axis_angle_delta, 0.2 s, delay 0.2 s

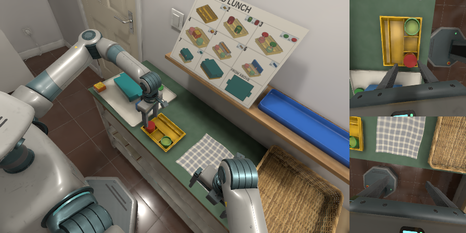R 392 -427 189, 0 0 -100, 0 -100 0, 128. L 518 10 85, 1 0 -100, -98 -19 -1, 67. Base. Camera 171 -380 825, 49 34 -80, 68 -72 11

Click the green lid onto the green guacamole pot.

right position: 0.0 0.0 0.0; rotation: -0.94 -0.30 0.19 0.1
left position: 8.1 6.7 1.4; rotation: -0.95 -0.30 -0.02 1.5
base: 0.0 0.0 0.0
